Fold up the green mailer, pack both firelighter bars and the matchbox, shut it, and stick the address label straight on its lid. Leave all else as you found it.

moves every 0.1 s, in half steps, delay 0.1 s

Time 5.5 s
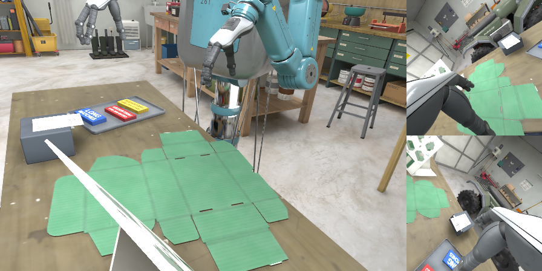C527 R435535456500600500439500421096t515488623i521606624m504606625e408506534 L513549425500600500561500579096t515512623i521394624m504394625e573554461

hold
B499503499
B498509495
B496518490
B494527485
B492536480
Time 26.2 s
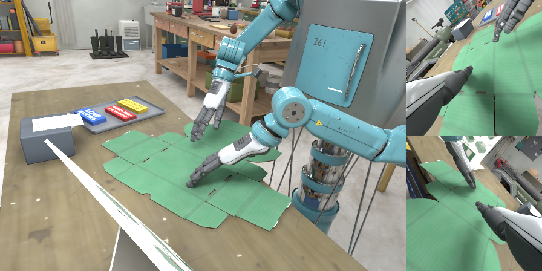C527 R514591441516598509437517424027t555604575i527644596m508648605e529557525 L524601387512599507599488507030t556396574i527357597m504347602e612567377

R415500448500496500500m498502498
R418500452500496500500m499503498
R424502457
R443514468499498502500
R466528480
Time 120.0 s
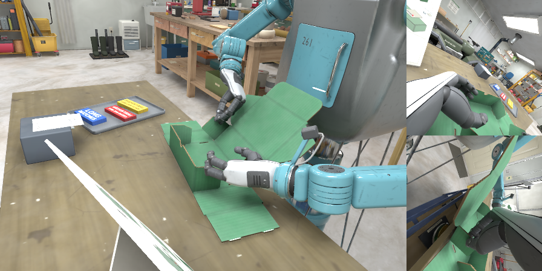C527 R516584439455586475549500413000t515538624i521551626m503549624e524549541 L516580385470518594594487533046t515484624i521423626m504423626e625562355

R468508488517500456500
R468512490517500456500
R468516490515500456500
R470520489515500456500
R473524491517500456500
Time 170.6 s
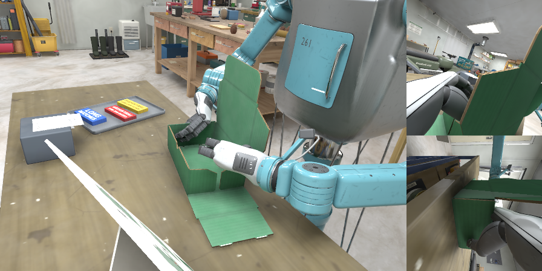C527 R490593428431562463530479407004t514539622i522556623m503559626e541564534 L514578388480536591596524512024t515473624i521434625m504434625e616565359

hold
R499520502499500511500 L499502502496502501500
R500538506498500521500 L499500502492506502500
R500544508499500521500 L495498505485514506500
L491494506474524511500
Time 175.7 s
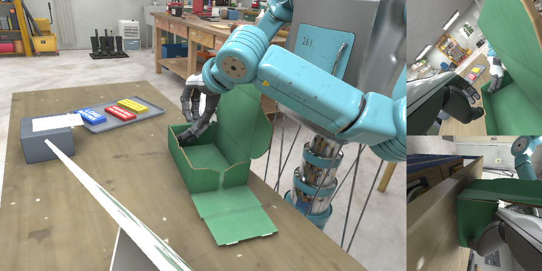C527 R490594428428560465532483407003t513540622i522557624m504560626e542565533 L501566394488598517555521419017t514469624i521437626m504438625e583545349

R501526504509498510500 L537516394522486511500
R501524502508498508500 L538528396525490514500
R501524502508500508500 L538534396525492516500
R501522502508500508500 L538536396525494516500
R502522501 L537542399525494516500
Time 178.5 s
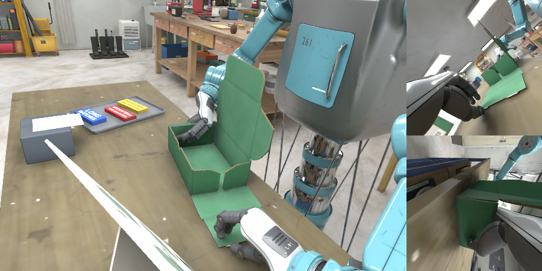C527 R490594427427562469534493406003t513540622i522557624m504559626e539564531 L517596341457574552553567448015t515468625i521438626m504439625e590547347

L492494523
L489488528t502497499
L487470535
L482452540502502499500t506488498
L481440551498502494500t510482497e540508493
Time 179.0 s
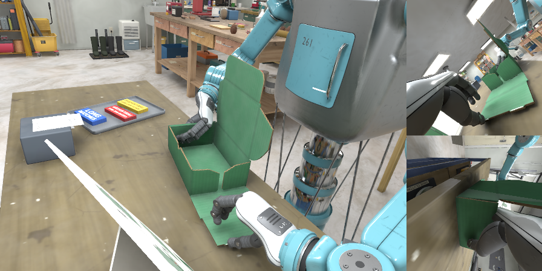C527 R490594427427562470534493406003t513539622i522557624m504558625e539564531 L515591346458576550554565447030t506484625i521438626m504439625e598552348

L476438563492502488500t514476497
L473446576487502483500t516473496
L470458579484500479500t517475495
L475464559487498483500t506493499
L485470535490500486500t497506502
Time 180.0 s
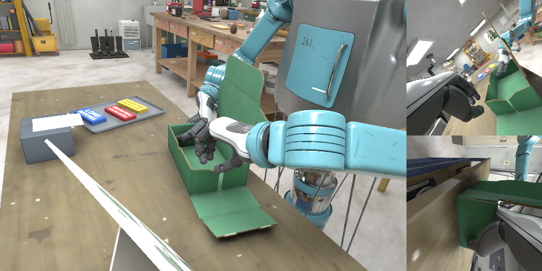C527 R490594427427562470533493406003t513539622i522557623m504558625e540565531 L509573364473590535564544437014t515468624i521438626m504439625e603548343

L504502484505500503500
L510500468508500506500
L520500445511500511500
L528500428515500517500
L540516425516494521500
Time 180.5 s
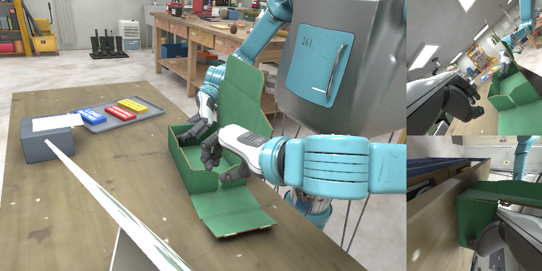C527 R490594427427562470533493406003t513539622i522557623m504558625e539565531 L512572356468585541561552440015t515468624i521438626m504439625e605549342

L550534432517488522500
L559550444517482524500
L560558455516478527500
L549568468512482522500
L534572480508488514500
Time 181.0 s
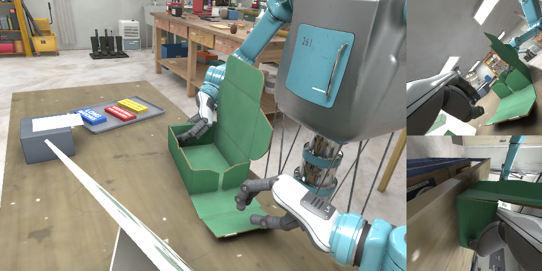C527 R490594427427562469534493406003t513539622i522557623m504558625e539565531 L526582341444568546553573458015t515468624i521438626m504439625e617555347

L515560494504494507500
L502544499
L496524501
hold
hold
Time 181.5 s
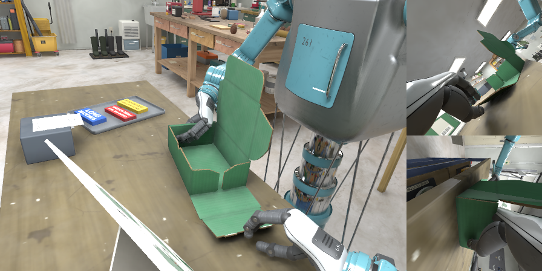C527 R490594427427562470534493406003t513539622i522557623m504558625e539565531 L529594340438564546551577462015t515468624i521438626m504439625e615559352

L499500498
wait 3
R502522499
hold
hold
L499488496t500495500i500506500m500505500e511494493
L499472496501500498500e520490488
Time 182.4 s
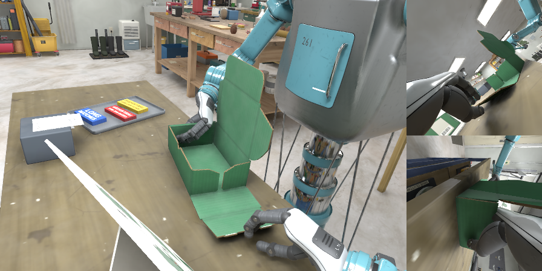C527 R490594427427562469534493406003t513539622i522557623m504558625e539565531 L529593340439564546551577462015t515468624i521438626m504439625e616559352

L498458501507498488500t500495500i500506500m500505500
L496454509514496475500t500495500i500507500m500505500
L493466521521494463500t500496500m500505500
L491486529527492455500t500496500m500505500
L491496534530492452500t500495500
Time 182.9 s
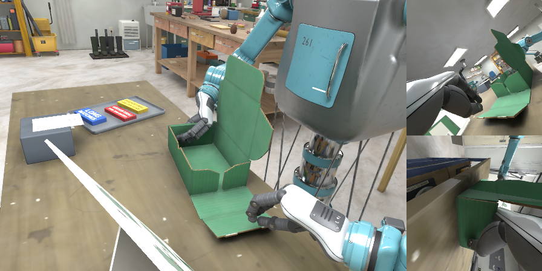C527 R490594427427562469534493406003t513539622i522557623m504558625e539564531 L528584343451570552568568472000t515461624i522448626m504447625e623556348

L490498532532492450500t501493498i499506498m500503499
L490498532532492450500t502483493i498513494m500506497
L491500534530492450500i498512495
L493504535530490452500t502489496i499508497m500503499e495478481
L493508535533486456500t502497499i500504498m501500500e498484486
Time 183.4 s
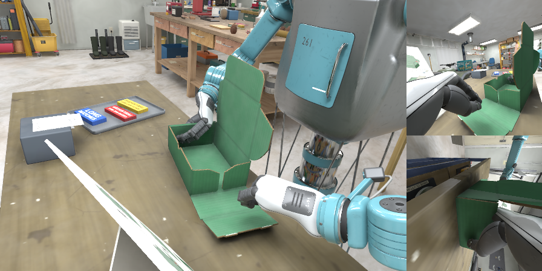C527 R490594427427562469534493406003t513539622i522557623m504558625e539565531 L527583353479569569593535493000t514457623i520449626m504451624e624551343

R502522501 L498520544538478465500t501499499i501503499m501499500
L502534551541470474500t501499499
L505542555539466483500i501502499
L506542552536466488500
L503532541526472491500i500502499
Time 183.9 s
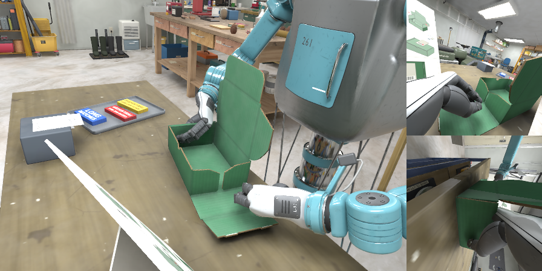C527 R490594427428562469534493406003t513539622i522557623m504558625e539564531 L528590367476547585597507523000t515459623i522449626m505450624e629553345

L500522529517482493500
L490512524510498497500
L480506524504512499500
L469500529500524500500
L464500535500536500500
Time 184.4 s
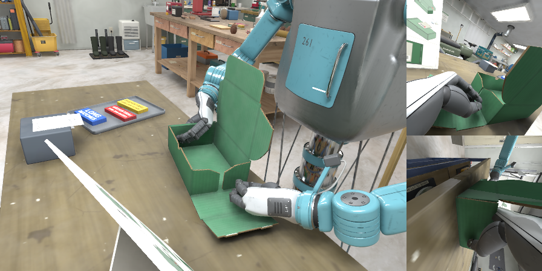C527 R490594427427562469534493406003t513539622i522557623m504558625e539564531 L525593375474537589596500528000t515458623i522449625m505450624e630558351

L467500540500544500500
L477500546500546500500
L494502547500546500500
L506502546499544498500t501493498i499506498m500502499
L512502538498534499500t502482493i498513495m500506498
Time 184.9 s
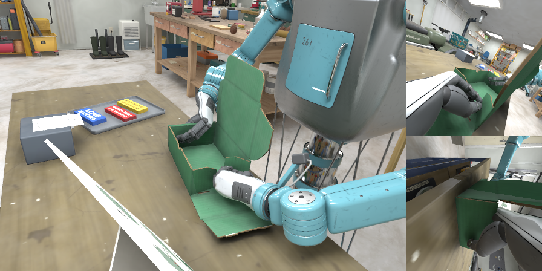C527 R490594427427562469534493406003t513539622i522557623m504558625e539565531 L522593387511537592599500488000t515458623i522449625m505450624e609559352

L514502529498524501500i498513494
L509502516500514500500t502488496i498510496m500503499
Lt503488496i498511496m500504498
R501522504505502503500 Lt503485494i498513494m500505497
Lt504482492i498516493m501506497
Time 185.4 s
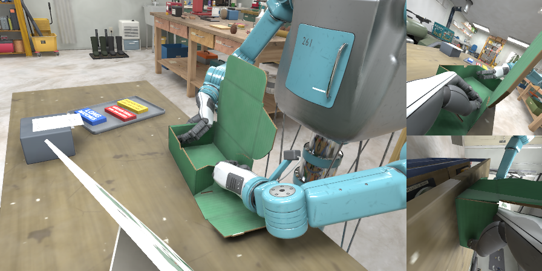C527 R490594427427561469534493406003t513539622i522557624m504559625e539564531 L524593392525538589596500473000t514455623i522449626m504451625e602558353

Li497514493
L499502498500498500500t504480490i497515492m501506496
L494502487500488500500t504487494i501511495m500503497
L489500474500478500500t503502500i502499499m500494500e526498489
L486500458500464500500t502513502i501489501m500488501e542498486
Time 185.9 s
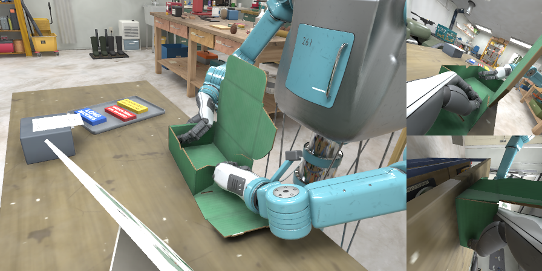C527 R490594427427562469534493406003t513539622i522557624m504559625e540565531 L524593391520538590598500478000t513454622i521449625m504449625e604558353

L490500447500454500500t502514502i500487501m500491500e561500488
L505500441500450500500i500492500m500493500
L519500439500452500500t500507501
L525494439495466504500t500503500
L522486438486484508500t500501500
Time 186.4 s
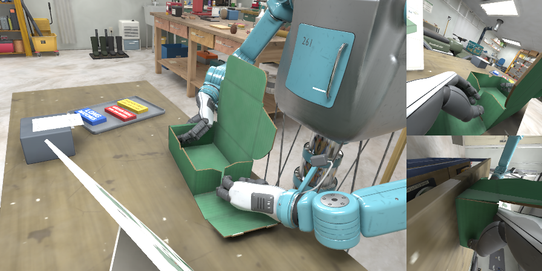C527 R490594427427561469534493406003t513539622i522557624m504559625e540565531 L524593376483539591598500518015t515468624i521438625m504438625e621558350

L508474440473506514500
L493464444461522517500
L486458448455530518500
L486460450454530521500
L486470450458528528500
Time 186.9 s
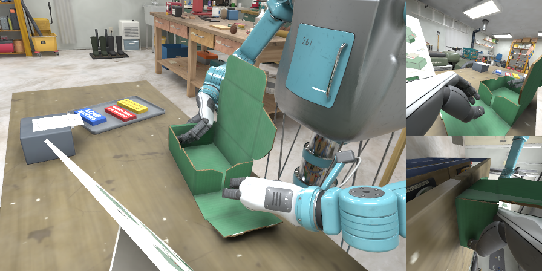C527 R490594427427561470534493406003t513539622i522557624m504559625e540565531 L524585361486563577598519503016t515469624i521438625m504438625e623551343

L487484452464528537500
L488498456470526543500
L488506458473524547500
L488510458476524548500
L486510458476524548500
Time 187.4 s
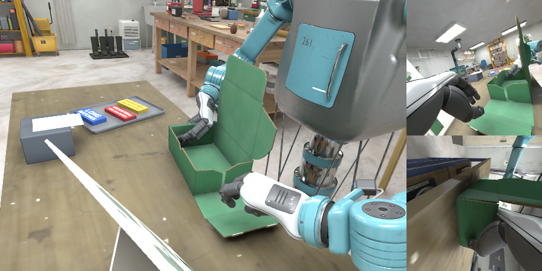C527 R490594427427562470534493406003t513539622i522557624m504559625e540565531 L521583348475576559582549471016t515469624i521438625m504438625e614550342

L486512458475524546500
L489516461477522544500
L493522475485514529500
L495528489493506512500
L496522495497502503500
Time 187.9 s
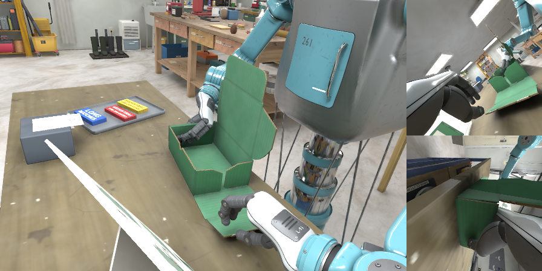C527 R490594427427562470534493406003t513539622i522557624m504559625e540565531 L518587339458574552554567449016t515469624i521438625m504438625e598548344

hold
hold
hold
L505518503
L508532506500498500500
L504534515
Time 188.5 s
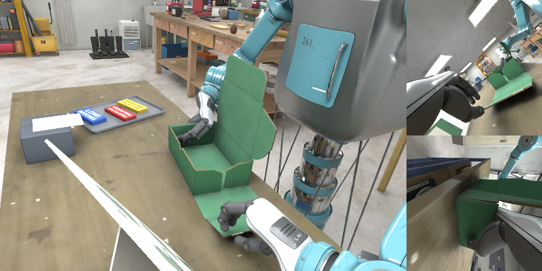C527 R490594427427562470534493406003t513539622i522557624m504559625e540565531 L519590338457574552553567448016t515469624i521438625m504438625e595547345

L496526524
L489512530
L487496535e531518506
L485474535
L487454535499498498500
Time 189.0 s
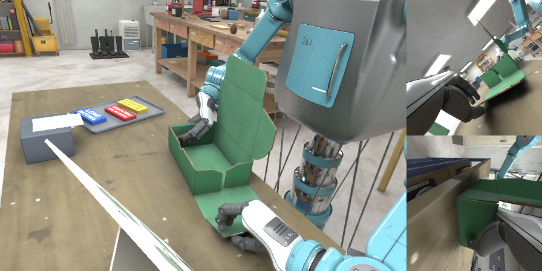C527 R490594427427562470534493406003t513539622i522557624m504559625e540565531 L518595345457574551553567448016t515469624i521438625m504438625e599552347

L483440538494498493500
L480436547489500489500
L474438557483502484500t500499500
L473446561480500479500
L477458552482500480500t501498500
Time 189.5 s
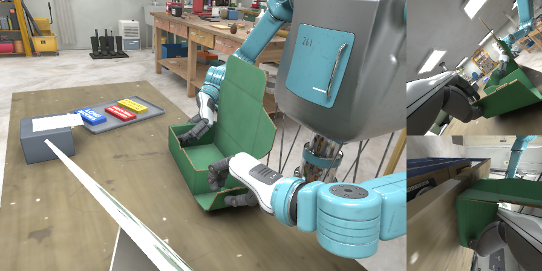C527 R490594427427561470534493406003t513539622i522557624m504559625e540565531 L513580357463582545559557443017t514470624i521438625m504438625e608552345

L482474540488500485500t501497500
L489488522494500491500
hold
L498502501t502498499
hold
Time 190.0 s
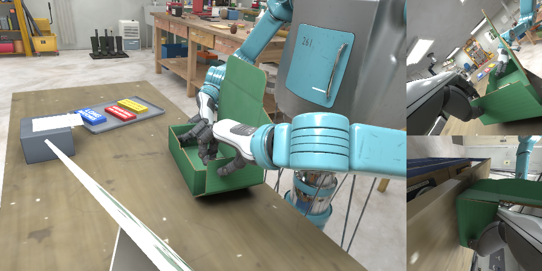C527 R490594427427562470534493406003t513539622i522557624m504559625e540565531 L510574365473590535565544438016t514468625i521438625m504438625e606548342

L498500499
L503496487503500503500
L509492473506500507500
L519494449511500511500
L529500430514500515500t501499500
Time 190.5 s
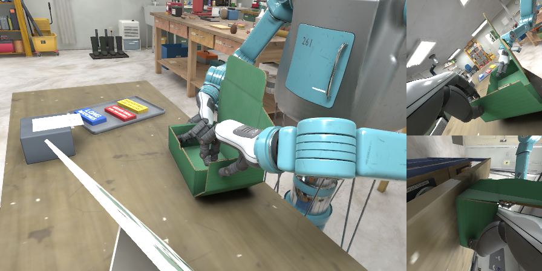C527 R490594427427562470534493406003t513539622i522557624m504559625e540565531 L511573362471588537564547439015t515468624i521438625m504438625e607548341

L540514427516494521500
L550530434517488524500
L560546446518482526500t499500500e565528524
L563556458516478527500t499501500
L552564469510480522500
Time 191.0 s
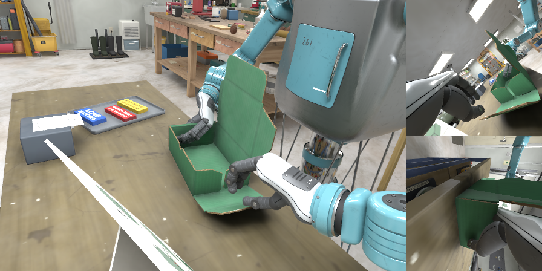C527 R490594427427562470534493406003t513539622i522557624m504559625e540565531 L523577346451574546556567452014t516467624i521438625m504438625e618552344

L533570478508488514500
L515558488504494507500
L502540493
L499522496
hold
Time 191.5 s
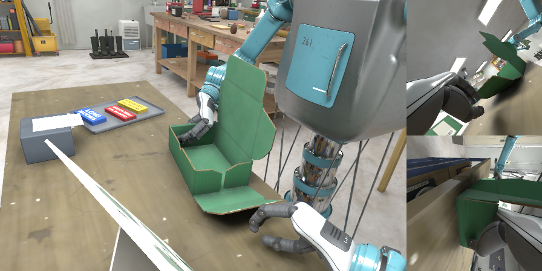C527 R491594427427562470533493406003t513539622i522557624m504559625e540565531 L531592340437564545552577463015t515468624i521438625m504438625e621559351

L498502501
hold
L497502503t500498500i500503500m500502500
L493500512t500496500i500505500m500504500
L489500522i500505500m500504500
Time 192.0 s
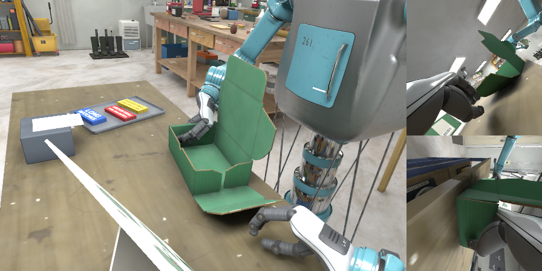C527 R491594427427562470533493406003t513539622i522557624m504559625e540565531 L530593341438564545552577462013t515467624i521439625m504439625e620559351

L488498526t500497500i500505500m500504500
L488498526t500497500i500505500m500504500
L492498517t500497500i500505500m500504500
Lt499497500i500505500m500505500
Lt499497500m500505500
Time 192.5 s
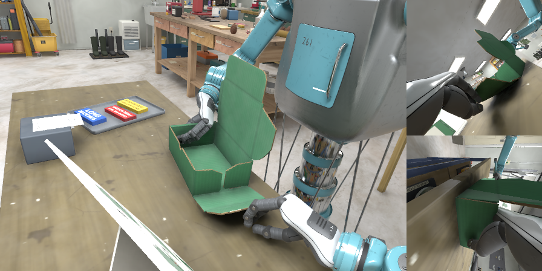C527 R491594427427562470533493406003t513539622i522557624m504559625e540565531 L528592346438564545552576462001t516462624i521447626m504445625e622560353

Lt500497500
L498500501t500502500i500495499m500496500
L496490509503500503500t500508500m500489500
L494482516504500505500t500514500i501484500m500485500
L493476521503502503500t500517500i500482500m500483500
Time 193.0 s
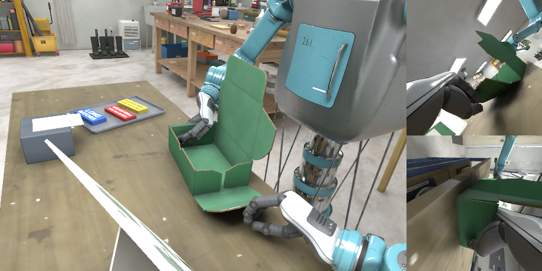C527 R491594427427562470533493406003t513539622i522557624m504559625e540565531 L528590348437563545551578463006t515465624i521445625m504442625e622561354

L492470523502504501500t500519500i500477499m500485500e511496495
L488470526501508502500t500518500i499472498m500484500
L487474528501510504500t500513500i499474497m500486500
L486478531500508506500i499481497
L485480535500506508500i499490498
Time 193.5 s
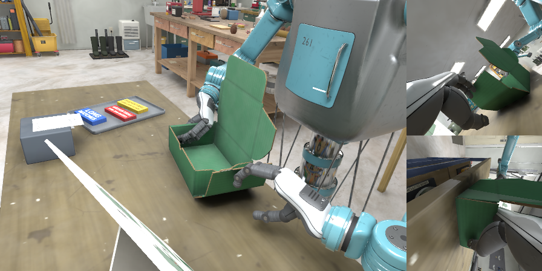C527 R491594427427562470533493406003t513539622i522557624m504558625e540565531 L526583355438560550546580461060t515489624i521409623m504418625e624561354

L483484536498508509500i500496500
L483490536498508509500i500500501
L481494536496506507500i501504502
L480496534494504508500i501506502
L480500532494504508500i501507502
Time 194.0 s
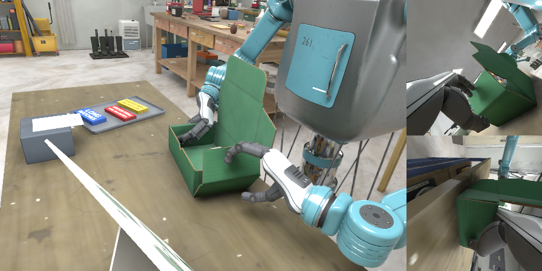C527 R491594427427562470533493406003t513539622i522557624m504559625e540565531 L521579364436557552538582457065t515491624i520406623m504416625e621563356

L478504533494504508500i501508502
L477508531492502510500i501507501
L477510529492500510500i501507501
L476514527490498509500
L478514527488498509500i500505500e491506511
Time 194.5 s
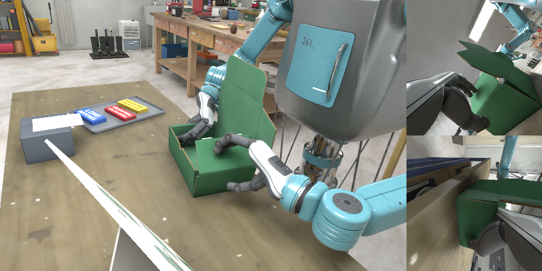C527 R491594427427562470533493406003t513539622i522557624m504559625e540565531 L516580372432554549530582451061t515491624i521415626m504416625e618565361

L480512524488498509500
L481512520486496508500i500503500
L480514518483494507500
L482512517481492507500i500501500
L483510515481494507500
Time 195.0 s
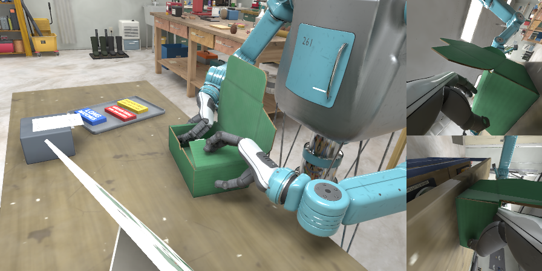C527 R491594427427562470533493406003t513539622i522557624m504558625e540565531 L511583378426554540525577441059t515491624i521418626m504416625e616567364

L483510513481494505500i500499500
L484510511480494503500
L489510507482494501500
L493512506482496497500
L495512505484498494500
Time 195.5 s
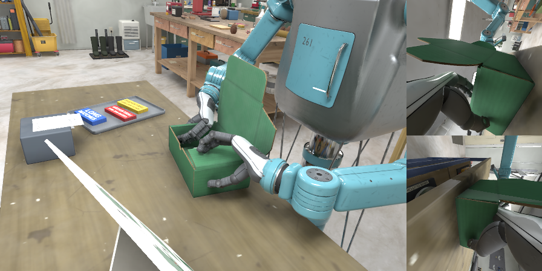C527 R491594427427562470533493406003t513539622i522557624m504558625e540565531 L508585380422557526526567430060t515491624i521416625m504416625e617568366

L495508504489500497500
L496504501i501500500
hold
hold
L496508501493500496500t500495500m500505500
L495512504486500494500
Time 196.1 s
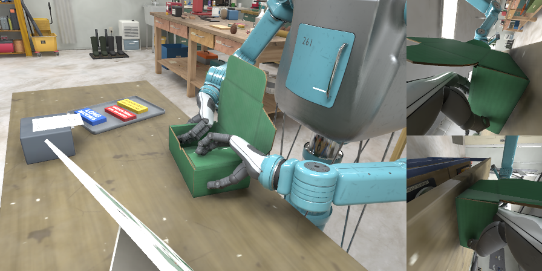C527 R491594427427562470533493406003t513539622i522557624m504558625e540565531 L507587381423560522527562426060t515491624i521415625m504416625e617568365

L494510502484500494500t500495500m500505500
L498508501486500494500t501501500m500505500
L498508499486500494500t501502500m500505500
L498508499486500495500m500505500
L499506496484500496500i499500500m500501500
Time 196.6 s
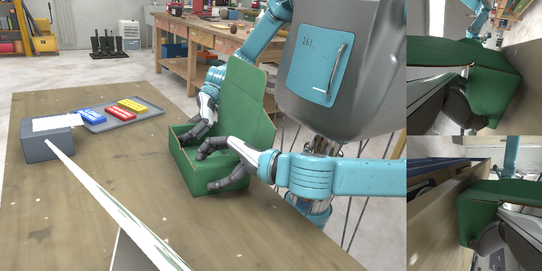C527 R491594427427562470533493406003t513539622i522557624m504559625e540565531 L507589381427567514530550419054t515488624i522415625m504423625e617566362

L499508496486500494500t500492500i499505500m500501500
L499508498486500494500e499488480
L499508498486500494500m500502500
L499506496486500494500t500494500i500505500m500504500
L499506496484500494500i500505500m500504500
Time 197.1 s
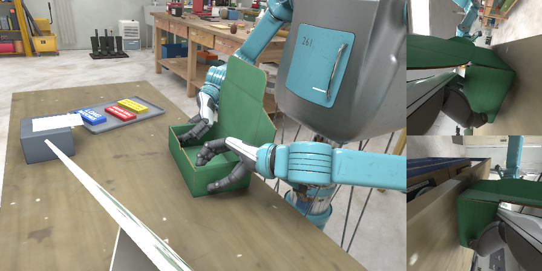C527 R491594427427562470533493406003t513539622i522557624m504558625e540565531 L508591380430571504532537413046t515482624i521419625m504425625e617563357

L499508498484500494500t500496499m500504499
L499506498486500494500t500496499i500505499m500504499
L501506496486500494500t500496499i501505499m500504499
L500506494486500495500m500504500
L500504494489500497500t500497500i500504500m500504500
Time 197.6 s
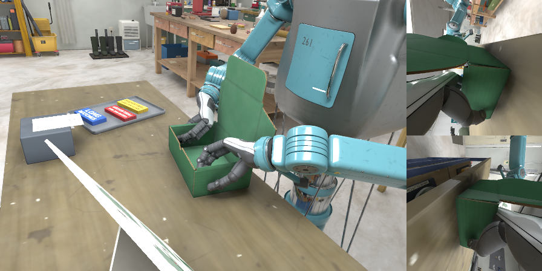C527 R491594427427562470533493406003t513539622i522557624m504559625e540565531 L508592379434575494534523409035t515476624i521423625m504429625e616561355

L500504494491500496500t500497500i500505500m500505500
L500502494493500496500t500495500i500506500m500505499
L499502496t500494499i500506499m500506499
Lt500493499i500507499m500507499
R498502499500500500500 Lt500493499i500507499m500507499
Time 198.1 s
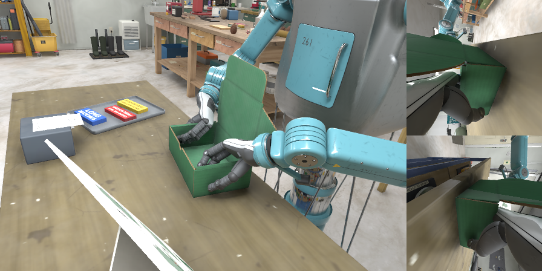C527 R491594427427562470533493406003t513539622i522557624m504559625e540565531 L508593378436576488535515407026t516471623i521428625m504431625e615561354

Lt500494499i500508499m501507498
L499500498t501492498i500508499m501508498
Lt501490497i499508498m501508498
Lt501489497i499508498m500508498
Lt501487496i499509498m500509497
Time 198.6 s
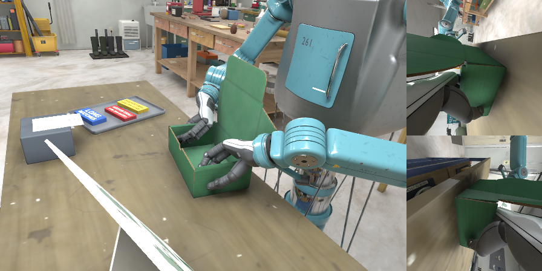C527 R490594427427562470533493406004t513539622i522557624m504559625e540565530 L508593378436576488535515407019t516468623i521433625m504435626e616561354

Lt501488496i500508498
R501504502 Lt502486496i500508498
R501508504502500499500 L499500498t502484495i500509498m500509497
R502516506504500499500 L499500496498500501500t502483494i500511497m500510496
R502520508506500500500 Lt502482494i500512497m500511496
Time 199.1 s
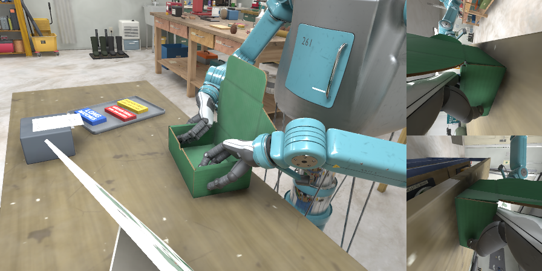C527 R490594427428562470533493406003t513539622i522557624m504559625e540565531 L508593378436576488535515407017t515467623i521434625m504436626e616561354

R502520508 Lt502482493i499513496m501512495
L499500498m501512496
hold
hold
hold
